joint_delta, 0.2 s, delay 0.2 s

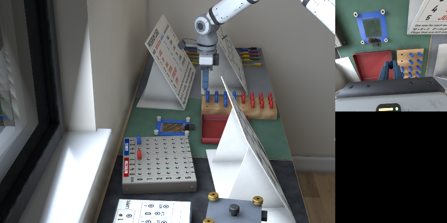R joints 42 49 79 0 51 -36, 538 -429 146, 0 -1 -100, -9 -100 1, 12. Torso joints 512. Base. Camera 703 1344 880, -1 -90 -43, -100 2 0

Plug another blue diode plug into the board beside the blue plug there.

R413520456505526562488 B500500500
